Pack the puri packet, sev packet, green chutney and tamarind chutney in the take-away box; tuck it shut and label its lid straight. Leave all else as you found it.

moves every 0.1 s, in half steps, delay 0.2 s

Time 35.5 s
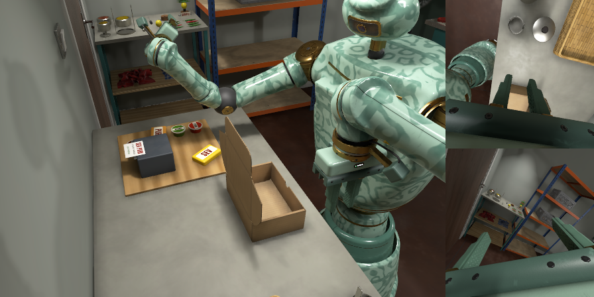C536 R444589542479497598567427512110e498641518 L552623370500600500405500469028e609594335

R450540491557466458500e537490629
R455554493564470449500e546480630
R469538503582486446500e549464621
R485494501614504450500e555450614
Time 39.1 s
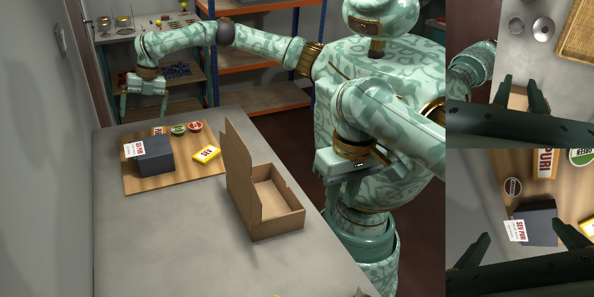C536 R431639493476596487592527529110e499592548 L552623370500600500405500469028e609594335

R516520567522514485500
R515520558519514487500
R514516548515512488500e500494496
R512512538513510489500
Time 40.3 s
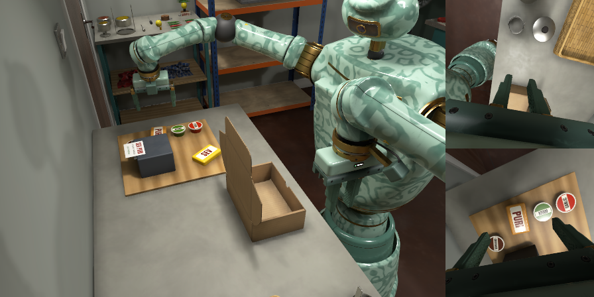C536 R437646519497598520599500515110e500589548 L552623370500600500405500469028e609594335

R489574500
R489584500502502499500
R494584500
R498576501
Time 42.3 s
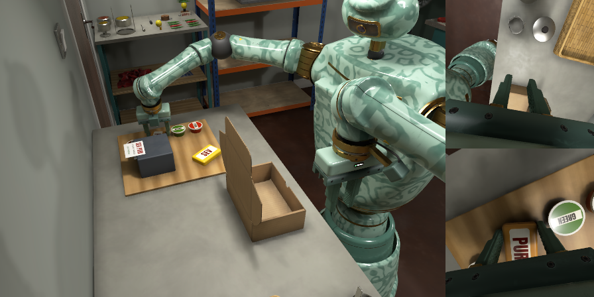C536 R435675519498598521599500513060e496603545 L552623370500600500405500469028e609594335

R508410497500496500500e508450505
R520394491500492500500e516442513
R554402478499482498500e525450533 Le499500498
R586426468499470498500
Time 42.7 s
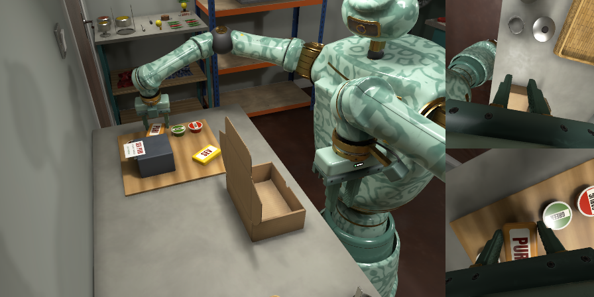C536 R435664519497598521599500514060e497597546 L552623370500600500405500469028e609594335

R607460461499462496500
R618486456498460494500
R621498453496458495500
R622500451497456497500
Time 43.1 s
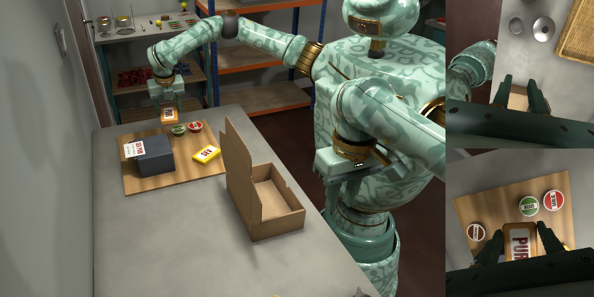C536 R451648512493598519594500534060e504589556 L552623370500600500405500469028e609594335

R624500448497456497500
R620500443496456495500
R612502433498454494500
R604504423499452496500
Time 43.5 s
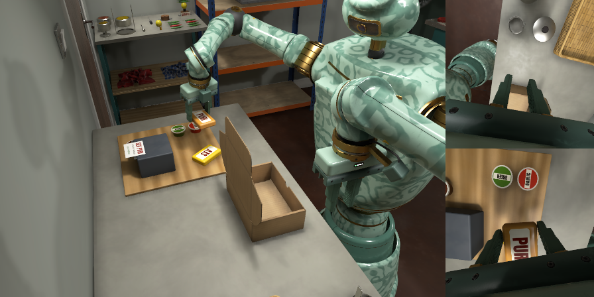C536 R478648501489598514578500562060e508588562 L552623370500600500405500469028e609594335

R596508413497452499500
R588508404497452499500
R576510393497452499500
R564512385498452501500
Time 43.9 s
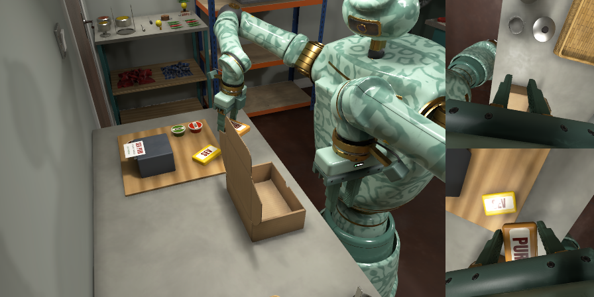C536 R500649485486599509552500585060e504583552 L552623370500600500405500469028e609594335

R551512379498452501500
R543512373498454501500e487512366
R536514372499456503500e495524370
R531514371499456503500e504530377
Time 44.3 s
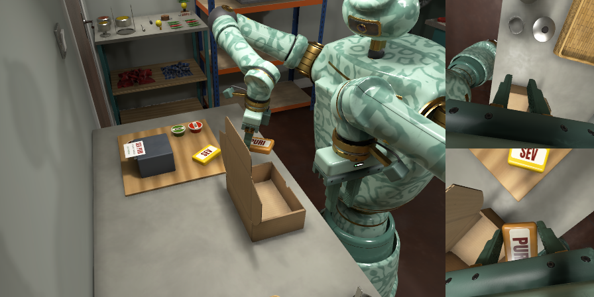C536 R514651460483598503519500598060e498579524 L552623370500600500405500469028e609594335

R528514374499458503500e515530386
R529512383497460503500e521534396
R524510408497468503500e517532425
R517506436498478501500
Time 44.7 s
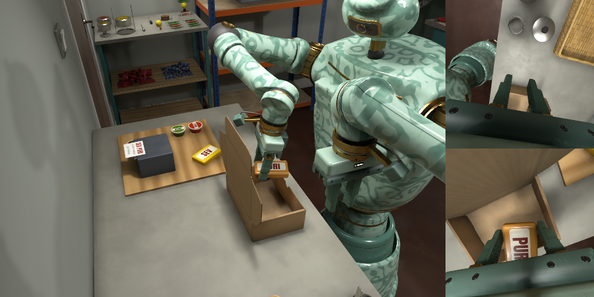C536 R521654433480598498487499599060e499584497 L552623370500600500405500469028e609594335

R509504467498488501500
hold
R502500499
hold
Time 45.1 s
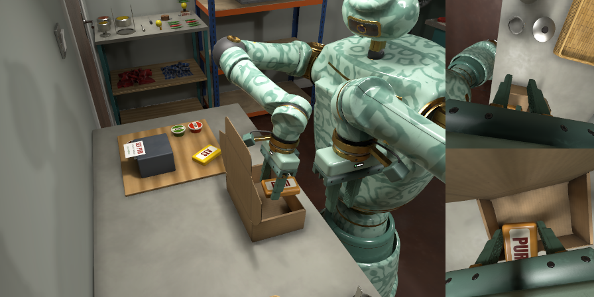C536 R525655418480598494470499595060e502589485 L552623370500600500405500469028e609594335

R499500498499498498500
R484506491500486500500
R469516486500476500500
R475542490500482500500
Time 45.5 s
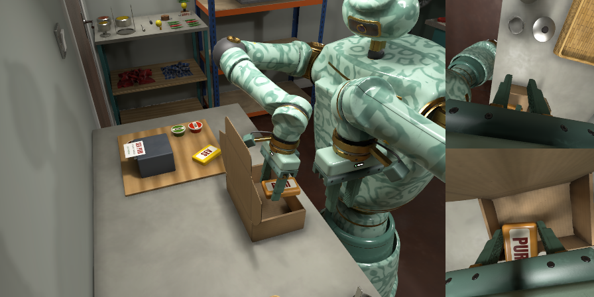C536 R525656418480598493469500595060e502589485 L552623370500600500405500469028e609594335

R490568495500492500500
R499574498
R500566500
R500550500
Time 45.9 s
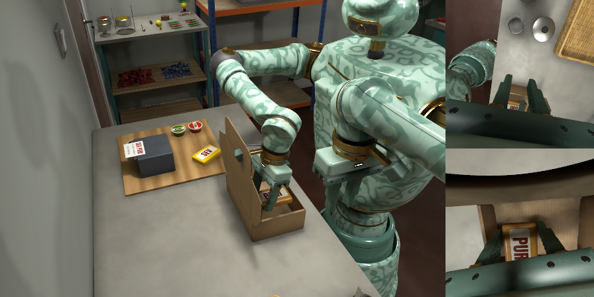C536 R519665416481598492457499590060e500598485 L552623370500600500405500469028e609594335

R502534499498498501510e498532501
R501518502500498500507
R501504502500500500500
hold
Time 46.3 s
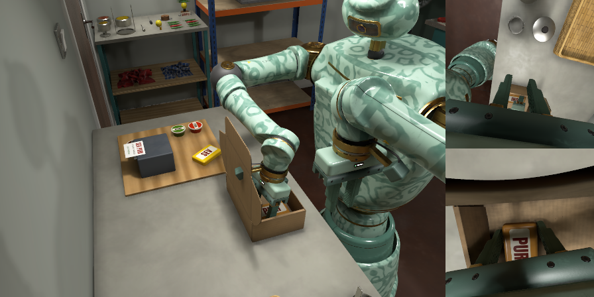C536 R519677415481598491457500590064e499607484 L552623370500600500405500469028e609594335

hold
hold
R503478508
R504454518500498500511
R506436540500492500500
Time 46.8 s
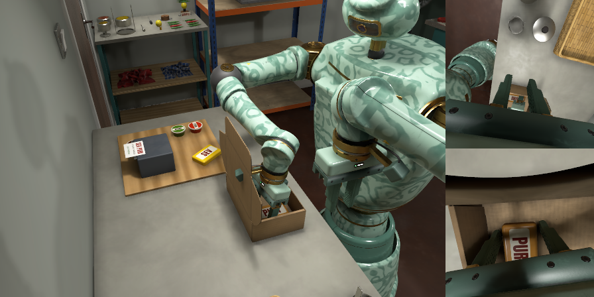C536 R519677415481598491457500590067e499608484 L552623370500600500405500469028e609594335

R509426565500486500500
R510428586501482497500
R510436596501480497500
R496450606502480499500e484476608
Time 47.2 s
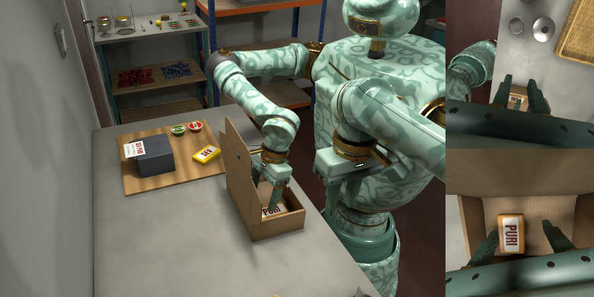C536 R521665424481598489451500587078e497598493 L552623370500600500405500469028e609594335

R480462608502480499500e488494624
R462478606502482499500e495512632
R449490604502486499500
R436502598502488499500
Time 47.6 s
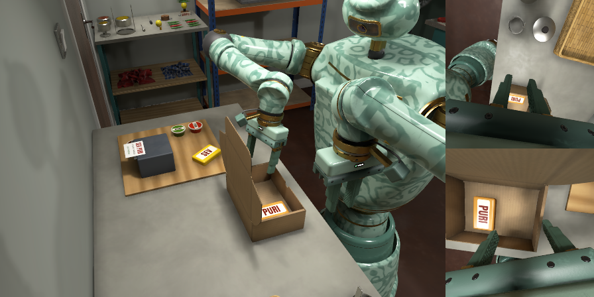C536 R519653446484598486439501579078e493592516 L552623370500600500405500469028e609594335

R429508590502488499500
R420512585502488499500
R414514579502488499500
R410514567502488499500
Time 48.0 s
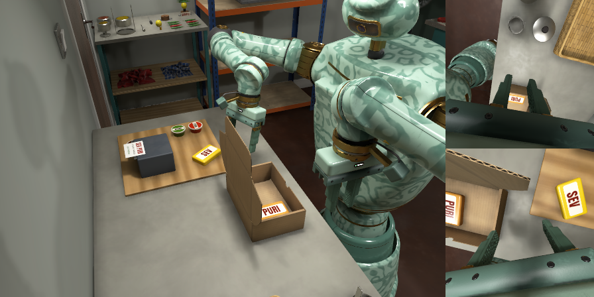C536 R506653467485598485431501572078e497599546 L552623370500600500405500469028e609594335

R412514556501490502500
R429512539501492502500
R451508522501494502500
R474504510
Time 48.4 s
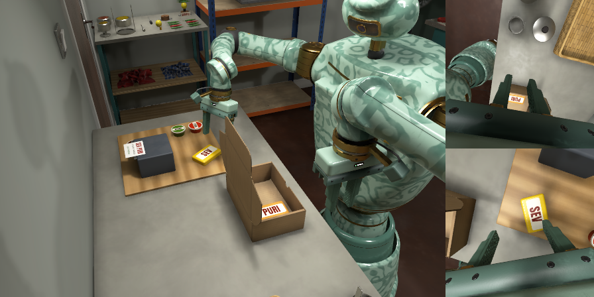C536 R487655482487598484425501566078e505606562 L552623370500600500405500469028e609594335

hold
hold
hold
R500524500
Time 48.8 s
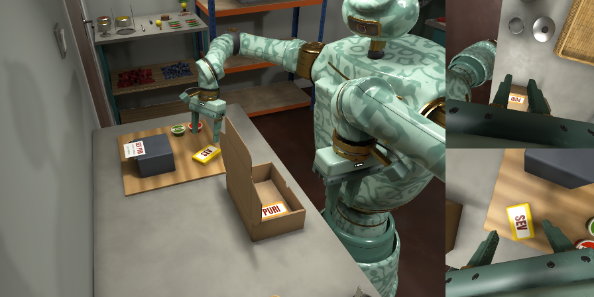C536 R480657485487598484423500564078e505607564 L552623370500600500405500469028e609594335

R500548500502502499500
R503564501
R503568501
R503556501
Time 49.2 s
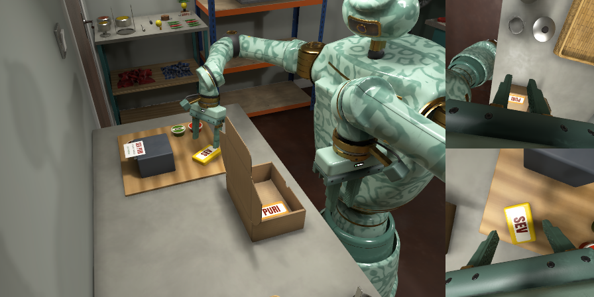C536 R480664485487598485423500564078e505609564 L552623370500600500405500469028e609594335

R500540500
R500520500
hold
hold
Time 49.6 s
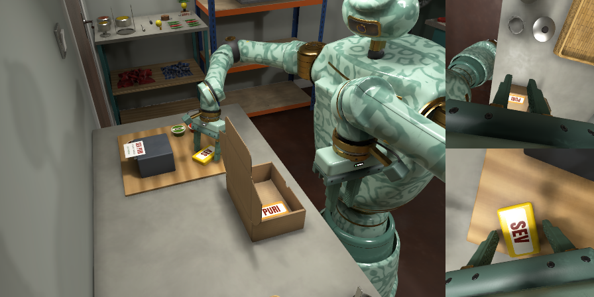C536 R480675485487598485423500564078e505614563 L552623370500600500405500469028e609594335

R502498499498500501478
hold
hold
hold
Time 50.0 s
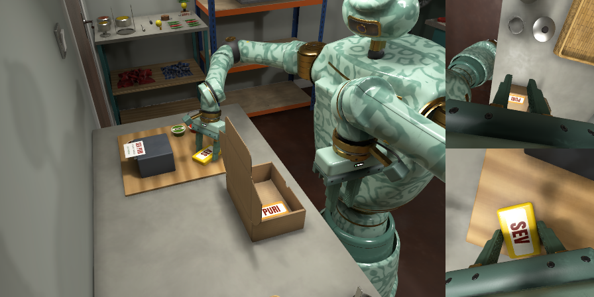C536 R480675485487598484423500564057e505615563 L552623370500600500405500469028e609594335

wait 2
R501474502
R501446502
R500418500
R502394499
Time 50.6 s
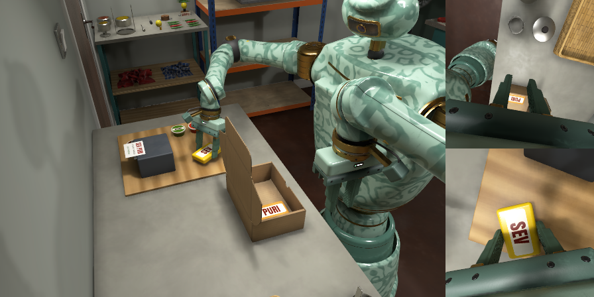C536 R480672485487598484424500564057e505614564 L552623370500600500405500469028e609594335

R511382502502502499500
R529386502502506499500
R562412505500510500500
R594440506502516499500
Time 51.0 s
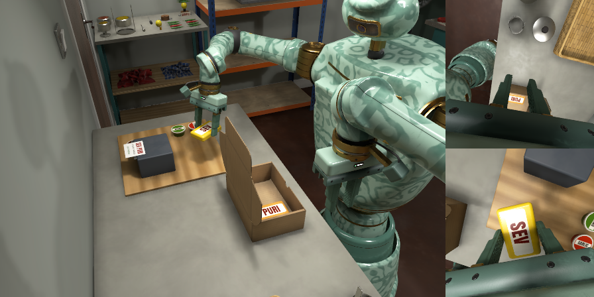C536 R482649485486598484424500565057e506606564 L552623370500600500405500469028e609594335

R606474487502520499500
R604500459502524499500
R584512428501524497500
R565516404499524498500
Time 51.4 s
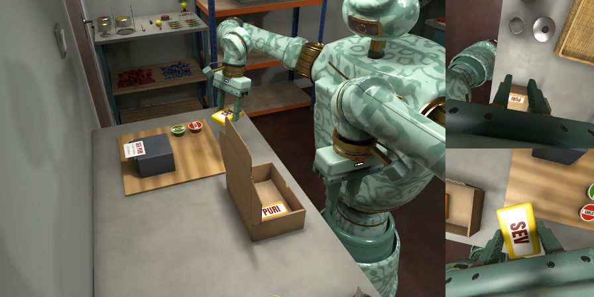C536 R501638483484598486433500575057e506597563 L552623371500600500405500469028e609594335

R549518390500524500500
R541518385500522500500
R536518382497520499500
R531518382497520499500
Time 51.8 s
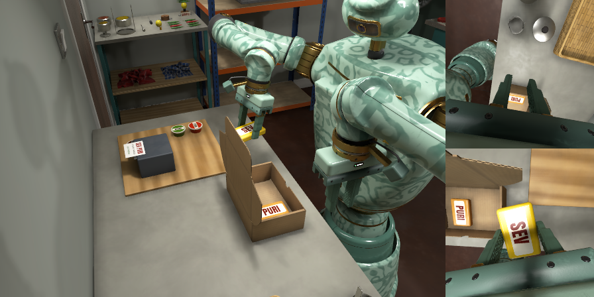C536 R515642459482598491450499586057e496585530 L552623370500600500405500469028e609594335

R526518380498520501500
R526520380498520501500
R526530386496518501500
R523538402496516501500e527526399
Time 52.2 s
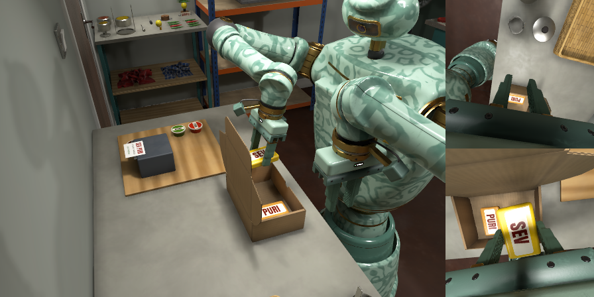C536 R521646436481598494462499592057e497582508 L552623370500600500405500469028e609594335

R516542432497510499500
R507540466498506501500
R504526488498502501500
hold
